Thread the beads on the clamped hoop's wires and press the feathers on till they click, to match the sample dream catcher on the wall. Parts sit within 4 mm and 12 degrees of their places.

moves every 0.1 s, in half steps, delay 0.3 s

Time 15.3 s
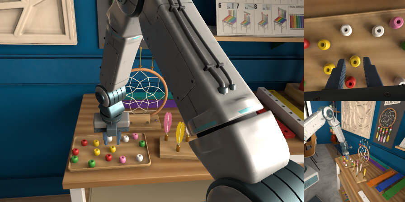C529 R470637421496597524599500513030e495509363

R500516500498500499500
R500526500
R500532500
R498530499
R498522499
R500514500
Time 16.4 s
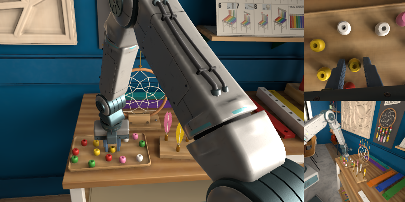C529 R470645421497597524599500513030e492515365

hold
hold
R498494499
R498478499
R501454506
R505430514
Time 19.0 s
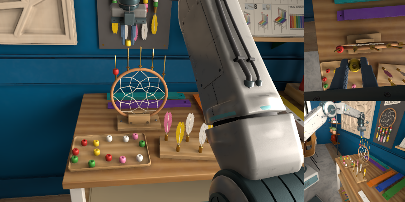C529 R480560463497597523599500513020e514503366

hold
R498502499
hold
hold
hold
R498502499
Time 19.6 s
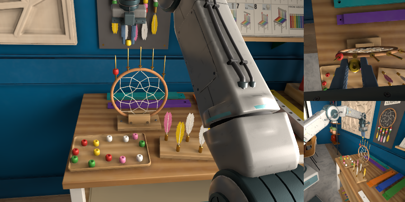C529 R480561466497597524599500513020e513509370

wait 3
R498506499
R500510500
R500514500
R501520498
R500524497
R498526499
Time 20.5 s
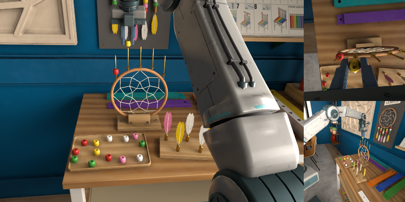C529 R480562466497597524599500513020e513509370

R500530500
R498534499
R498540499
R498544499
R498546499
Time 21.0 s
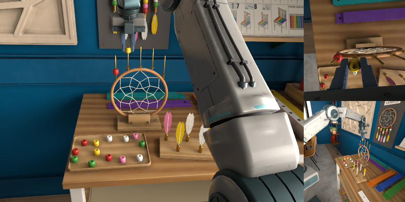C529 R480569466497597524599500513020e513509370

R500544497
R500534497
R500522497
R500510500
hold
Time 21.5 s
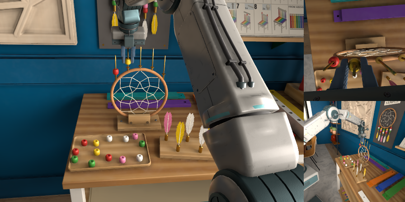C529 R480579466497597524599500513020e513510371

hold
R498502499
R498502499500500500511
hold
hold
hold
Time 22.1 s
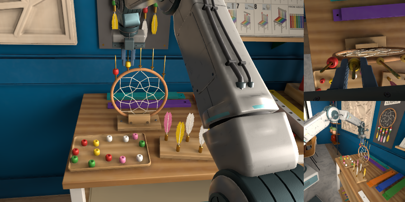C529 R480581466497597524599500513019e513510371

R500502497
R502500484
R503498462
R500504437
R490518417
R479540412
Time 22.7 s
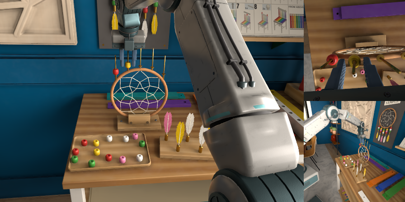C529 R480581464497597524599500513030e513509370

R470556413
R464566418
R462570421
R460570423
R460572423
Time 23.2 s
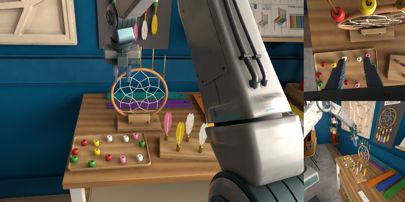C529 R476590442497597524599500513030e513496358

R460572423
R460572423
R462572424
R462574427
R465576434
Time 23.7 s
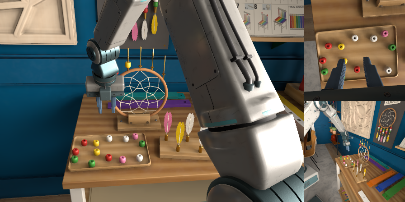C529 R465609421497597524599500513030e503495352

R470578443499500502500
R480572460
R490562477
R494546491
R497530498
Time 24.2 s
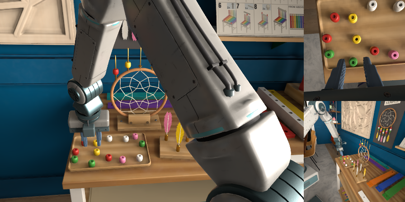C529 R456629404497597524599500513030e489500349

R500514500
R502506501
hold
hold
hold
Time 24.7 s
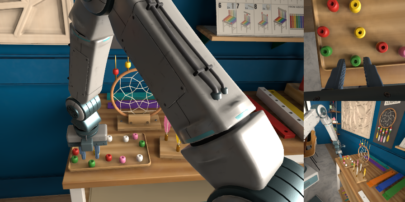C529 R455637402497597524599500513030e482507350

hold
hold
R499500502
hold
R500502500
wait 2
R500514500
R500524500
R500532500
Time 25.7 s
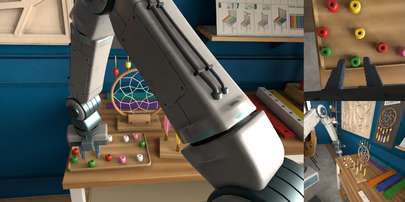C529 R455637402497597524599500513030e483507350

R501534498
R501528498
R500520500
R498510499
hold
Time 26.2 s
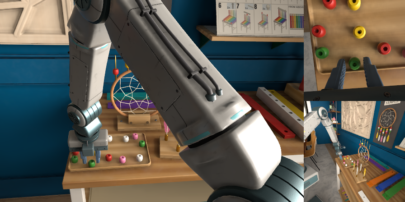C529 R455643402497597524599500513030e480511352

hold
hold
R500502500500500500479
hold
hold
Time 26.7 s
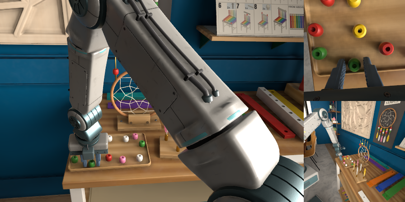C529 R455645402497597524599500513030e479512352

hold
R500492500
R500476500
R504452508
R513430520e553448492
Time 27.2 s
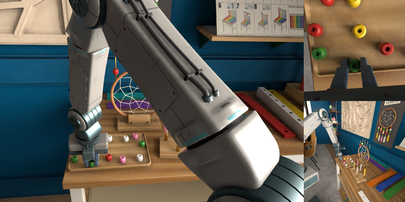C529 R455645402497597524599500513019e479512352

R522416534e570444497
R531412546e576448499
R535412554e574454498
R538414556e570460497
R538416559501500498500e564466495
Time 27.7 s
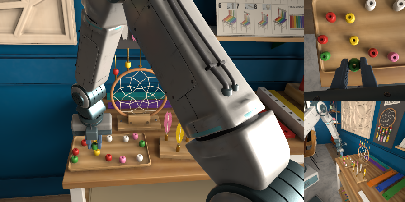C529 R459628407497597524599500513019e489502351

R540418560
R540418560
R540416560
R540416560
R538418559
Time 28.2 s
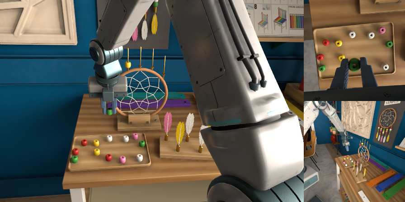C529 R469604422497597524599500513019e506493351

R538418559
R538418559
R539418562
R539420564
R537428570503502500500
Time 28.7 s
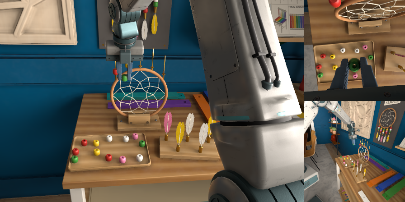C529 R480580438497597524599500513019e516490351

R534438575
R524456575
R513480570
R504500555
R500510537
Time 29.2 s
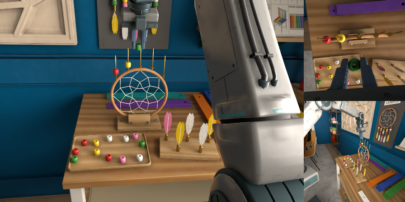C529 R490560456497597525599500512019e520494358

R498510519
hold
R499502502
hold
hold
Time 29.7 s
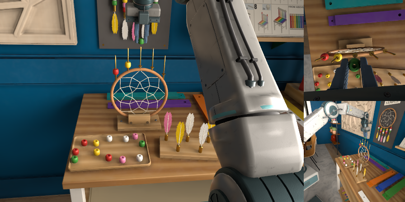C529 R492559467497597525599500512019e519505368

R497508500
R499514502
R499518502
R500520500
R500524497
R498528499
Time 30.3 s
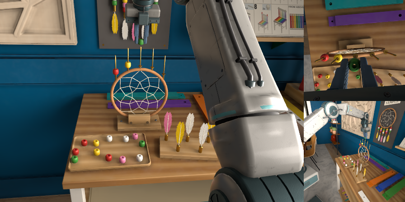C529 R491561467497597525599500512019e519505369

R498530499
R498534499
R500538500
R500544500
R498548499
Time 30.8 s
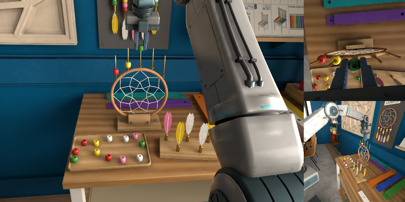C529 R491567467497597525599500512019e519505369

R500544497
R498532499
R500520500
R498510499
hold
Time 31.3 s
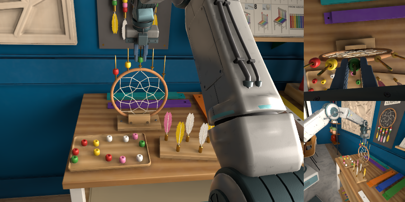C529 R491578467497597525599500512019e518507370

hold
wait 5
R498502499500500500511
hold
hold
hold
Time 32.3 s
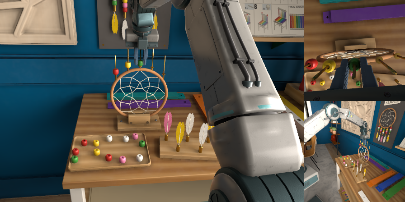C529 R491580467497597525599500512019e518507370

R502502491
R504498475
R500500457
R491510438
R474530431
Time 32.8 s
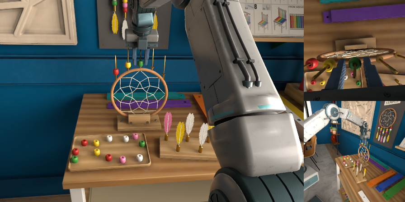C529 R491580467497597525599500512030e518506370

R458550433
R446566445
R440572453497498500500
R440576457
R438576459e466516505
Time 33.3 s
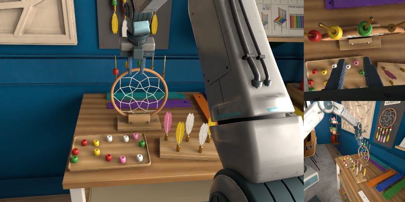C529 R487586451497597525599500512030e517497360

R438574459
R441574458
R441576458
R443578460
R446578465
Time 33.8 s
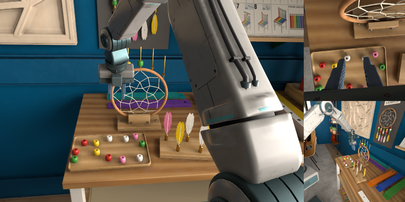C529 R471605440497597524599500513030e507501361

R457578470
R467572478
R481564486
R490550493
R497534498
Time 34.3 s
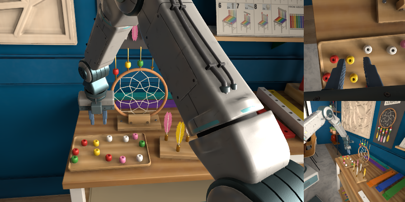C529 R456626430497597524599500513030e493510362

R500518500
R500508500
hold
hold
hold
